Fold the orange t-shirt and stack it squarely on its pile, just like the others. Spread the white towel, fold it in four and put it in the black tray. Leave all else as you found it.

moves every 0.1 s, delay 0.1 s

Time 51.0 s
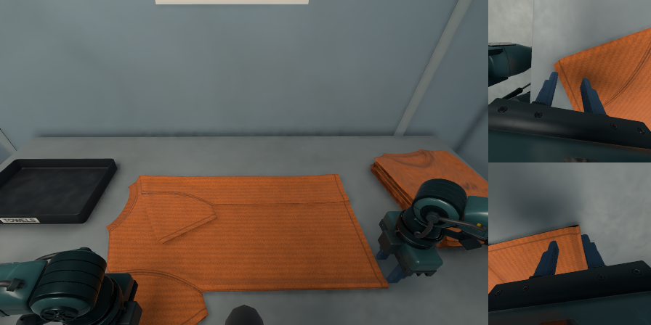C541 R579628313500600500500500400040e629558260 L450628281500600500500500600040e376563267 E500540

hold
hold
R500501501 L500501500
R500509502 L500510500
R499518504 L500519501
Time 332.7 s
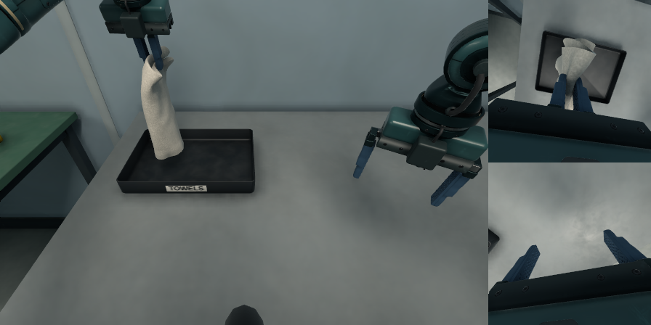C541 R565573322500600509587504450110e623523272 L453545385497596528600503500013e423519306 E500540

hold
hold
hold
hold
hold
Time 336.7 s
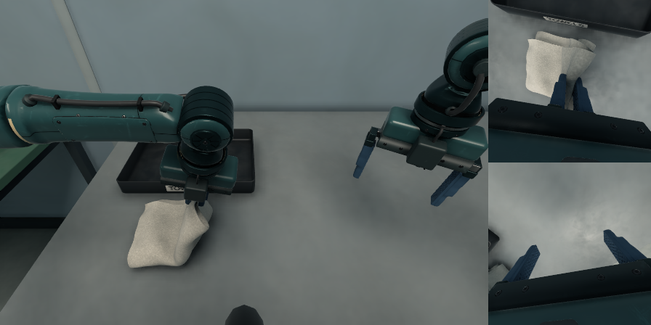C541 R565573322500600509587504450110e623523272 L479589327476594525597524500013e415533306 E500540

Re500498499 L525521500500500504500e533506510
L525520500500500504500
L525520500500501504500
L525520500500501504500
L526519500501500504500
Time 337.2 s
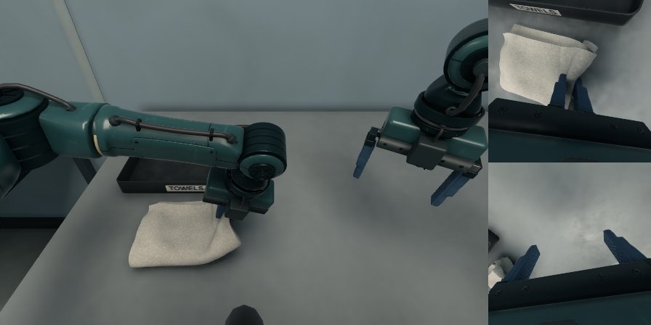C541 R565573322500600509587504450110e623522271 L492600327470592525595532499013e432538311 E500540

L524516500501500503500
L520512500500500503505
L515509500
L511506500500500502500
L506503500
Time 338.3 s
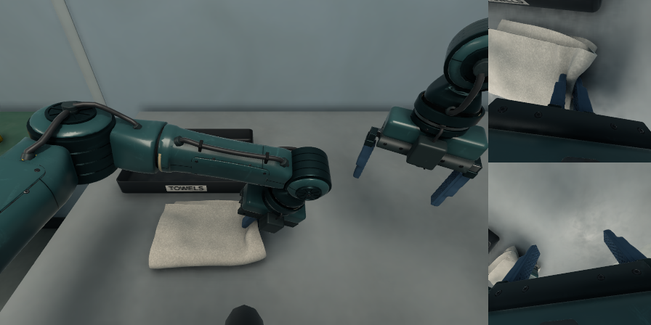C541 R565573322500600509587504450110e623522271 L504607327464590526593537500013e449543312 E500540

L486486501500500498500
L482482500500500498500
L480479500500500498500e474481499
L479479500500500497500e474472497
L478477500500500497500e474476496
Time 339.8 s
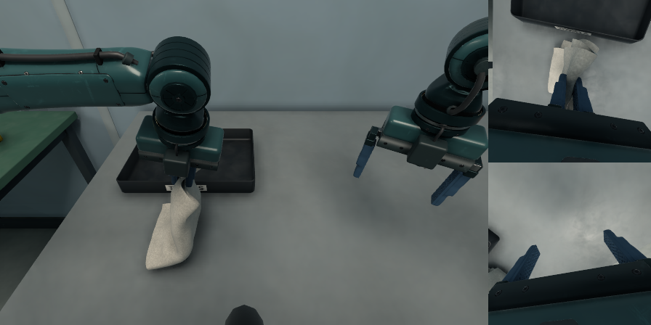C540 R565573322500600509587504450110e623522271 L473574328481595526598520499013e410524302 E500540

L478474504500500496500
L478474505500499496500
L479474506500499496500
L480476507500500496500
L480478508500500496500e483495485
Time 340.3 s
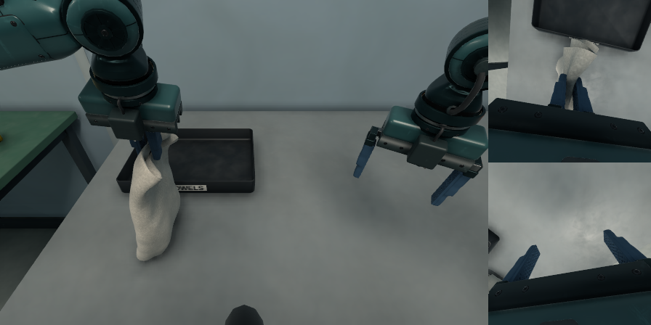C541 R565573322500600509587504450110e623522271 L461561330488596526599513500013e398521294 E500540

L481481509500500496500
L482483510500500496500
L483486513
L484487517501500498500
L485489522
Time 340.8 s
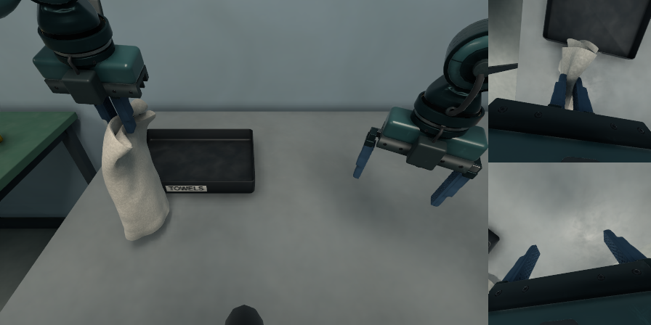C541 R565573322500600509587504450110e623522271 L451552336493596526600507500013e391520288 E500540

L486489526501500499500
L487491529501500499500
L487491532
L488493532501500499500
L489495532501500499500e509495506
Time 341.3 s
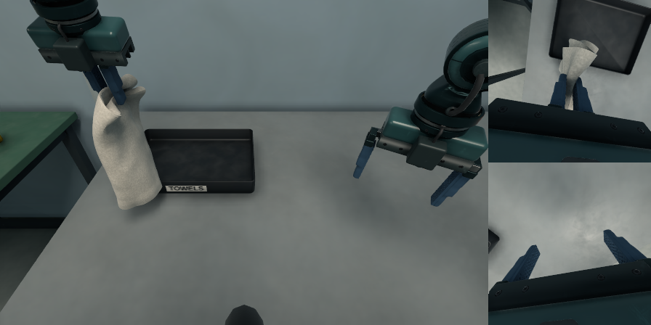C541 R565573322500600509587504450110e623522271 L444546351495596526600505500013e392520289 E500540

L490497532501500499500
L492498532
L493501532501500499500
L492502533
L493503533
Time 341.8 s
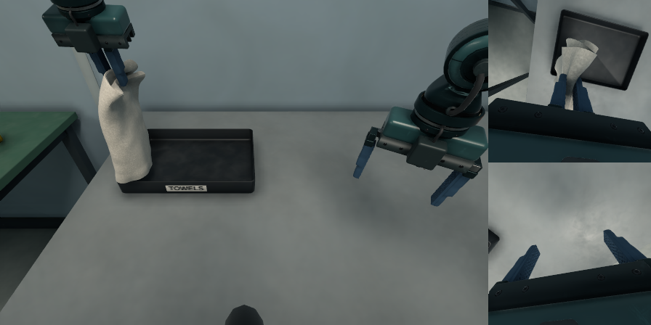C541 R565573322500600509587504450110e623522271 L439546368496596527600504500013e399519294 E500540

L494504532
L494505529
L494506525
L495511519
L497515513
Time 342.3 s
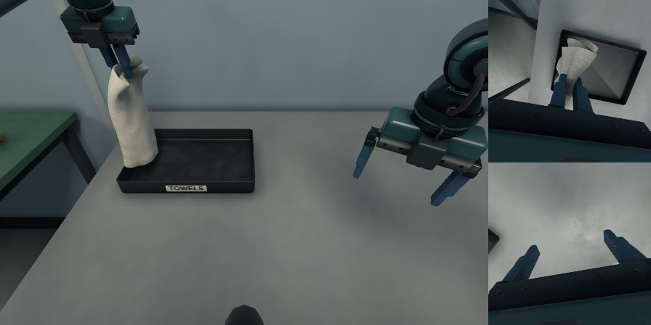C541 R565573322500600509587504450110e623522271 L436548383496596527600504500013e410520301 E500540

L498516508
L498512505
L499507502
hold
hold
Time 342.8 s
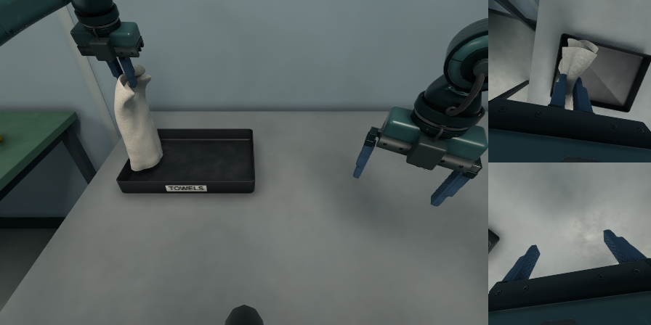C541 R565573322500600509587504450110e623522271 L435555386496596527600504500013e411523303 E500540

hold
hold
hold
hold
hold
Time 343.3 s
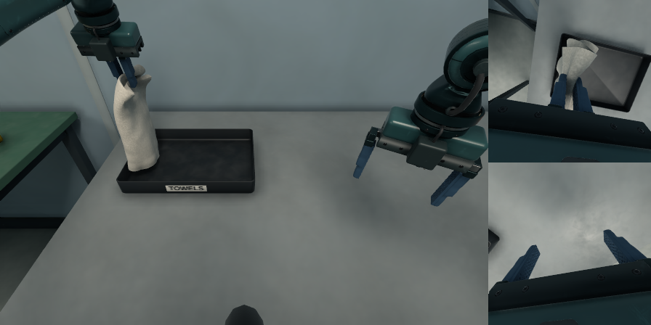C541 R565573322500600509587504450110e623522271 L435555386496596527600504500013e411523303 E500540

hold
L500499500
hold
hold
hold
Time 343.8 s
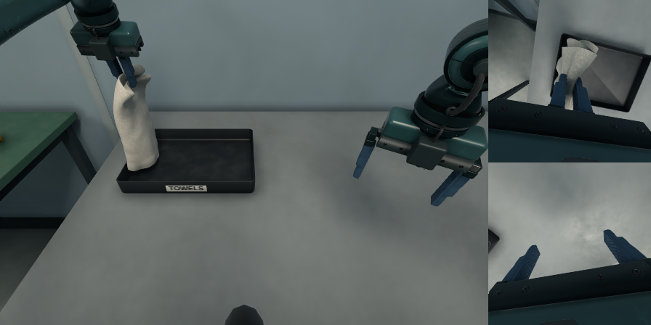C541 R565573322500600509587504450110e623522271 L435554386496596527600504500013e411523303 E500540

hold
hold
hold
hold
hold
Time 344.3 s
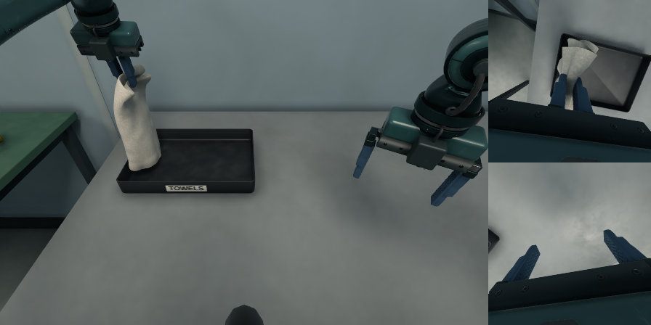C541 R565573322500600509587504450110e623522271 L435554386496596527600504500013e411523303 E500540

hold
hold
hold
L502505500
L504511499500500501500
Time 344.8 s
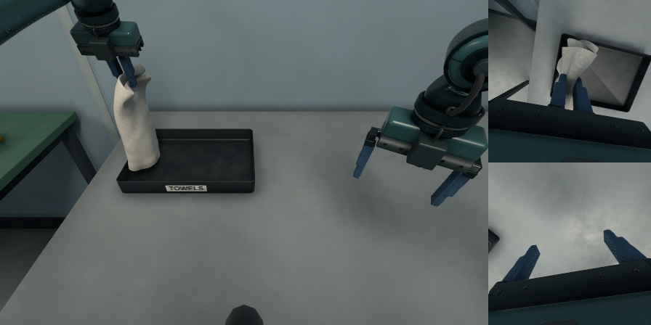C541 R565573322500600509587504450110e623522271 L435555386496596527600504500013e411523303 E500540

L507517499500500503500e499503500
L509520500500500503500
L513522500500500503500
L515523500500500504500
L517522500500500504500
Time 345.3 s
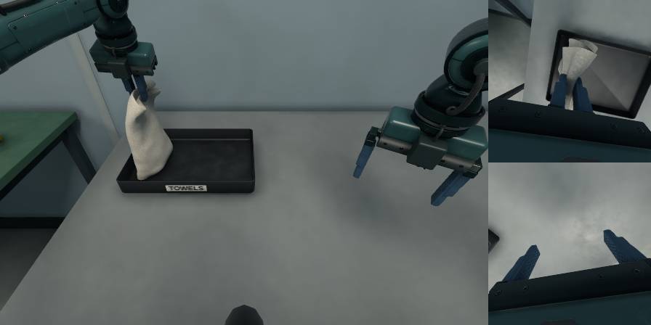C541 R565573322500600509587504450110e623522271 L440564386491596528600509500013e412526304 E500540

L519521500500501504500
L520521500500500504500
L521520500500500504500
L523520500500500504500
L523519500500500504500
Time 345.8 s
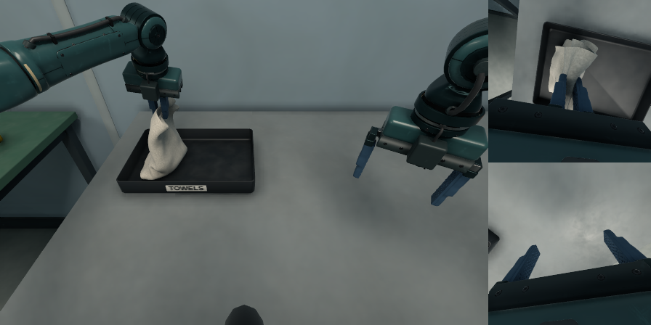C541 R565573322500600509587504450110e623522271 L450576386484595528599516500013e417530307 E500540

L523519500500500504500
L522519500500500504500
L522519500500500504500
L521519500501500504500
L521519500501500503500e520504504
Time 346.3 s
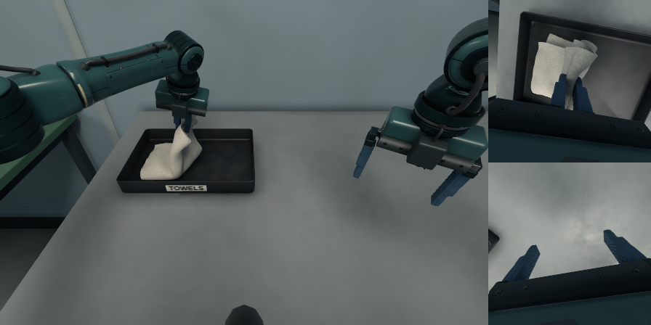C541 R565573322500600509587504450110e623522271 L462586386478594528597523500013e427534310 E500540

L521519500500501503500e521506503
L522519500500501503500e523508503
L522520500501500503500
L522519500501500503500
L522518500501500504500
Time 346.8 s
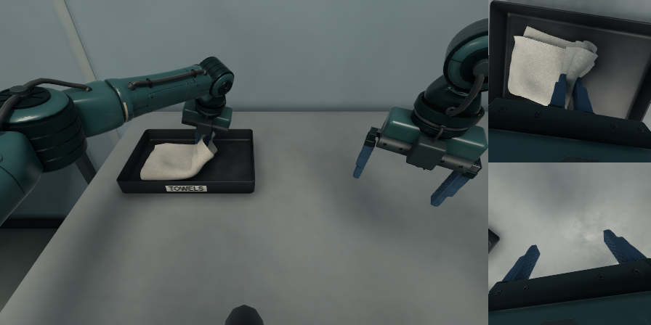C540 R565573322500600509587504450110e623522271 L474596386473592529596528500013e439539312 E500540

L523517500501500504500
L523517500500500503500
L521514500500501503500
L518512500500501503500
L514508500501500503500
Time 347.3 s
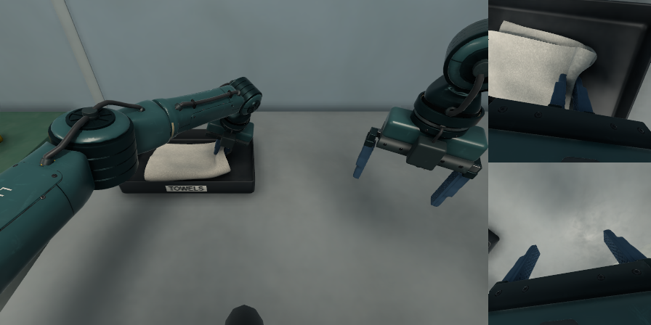C541 R565573322500600509587504450110e623522271 L485605386468590529594534499013e455545311 E500540

L510506500
L506503500500500501500
hold
L501501500
hold
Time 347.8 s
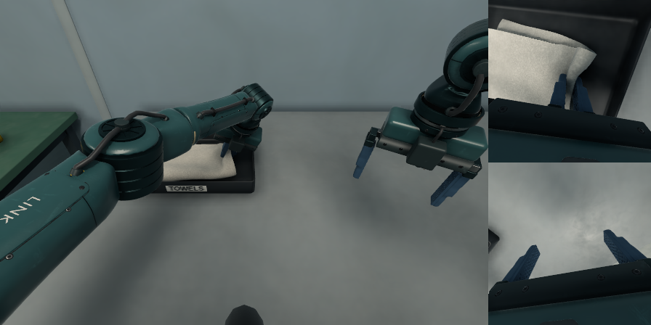C540 R565573322500600509587504450110e623522272 L489607386466589530593536500013e464547309 E500540

L501501500500500499539
L503500500
L503499501500500499500
L504499501500500498500
L505499500500500498500
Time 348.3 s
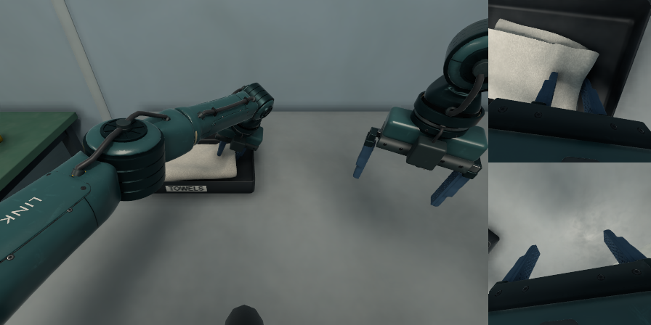C541 R565573322500600509587504450110e623522271 L490607386467590530594535500045e464548309 E500540

L505498500500500498500
L505498501500500498500
L505498501500500498500
L505499500500500498500
hold
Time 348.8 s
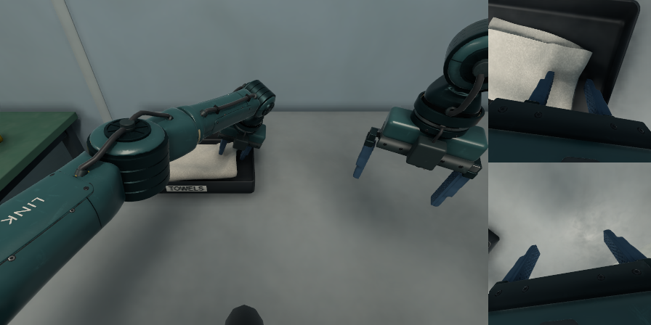C541 R565573322500600509587504450110e623522271 L493606386470591529595531500052e466547308 E500540

hold
L500500500
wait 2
L500493500500500499518
L500485500500500498500
L499477500500500496500
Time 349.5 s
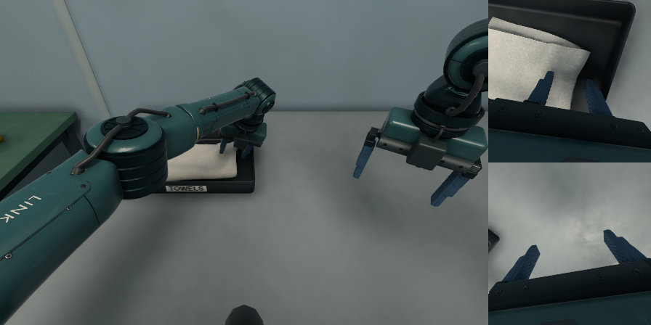C541 R565573322500600509587504450110e623522271 L493604386472591529595530500058e465547309 E500540

L499474500499500495500
L495472500499500494500
L492472500499500494500
L485472500499500494500
L480474500499500493500e467483503
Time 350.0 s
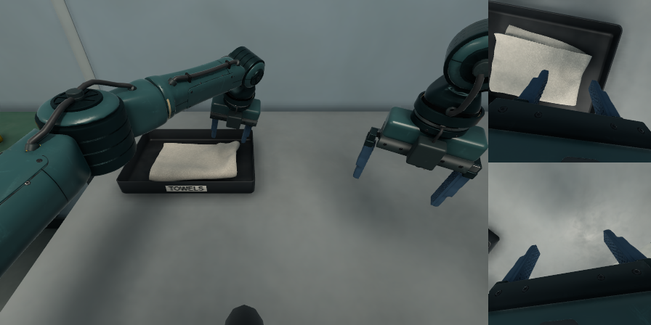C541 R565573322500600509587504450110e623522271 L490590386480594528598521500070e455539311 E500540

L473475500499500493500
L469477500498500493500
L470482500498500494500
L472486500499499495500
L477490500499499496500
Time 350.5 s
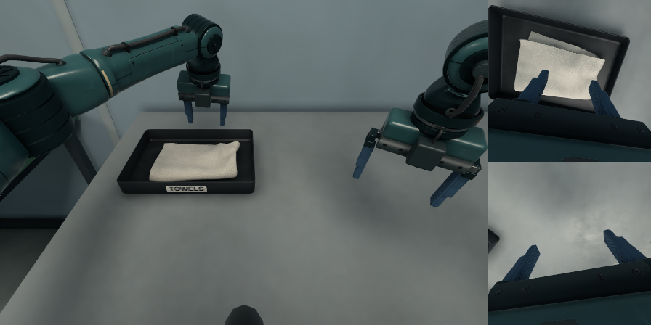C541 R565574322500600509587504450110e623523271 L476579386492596526600509499070e437533311 E500540

L483493500499500497500
L491497500
hold
hold
hold
R498501504501499502500 L495501499500497499540
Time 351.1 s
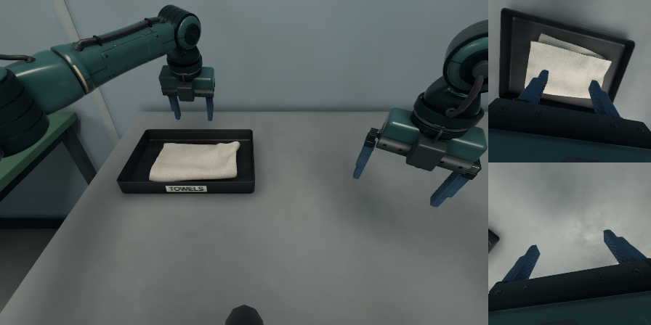C541 R565574322500600509587504450110e623523271 L470576386495597525600505499070e430532310 E500540

R496503510501498504500 L490502498500493498500
R495505515502497506500 L483503498500490497500
R493505519503496508500 L479504498499487496500
R492506522503495509500 L476504497498485496500
R491507524503495510500 L475504497498484495500e483500495
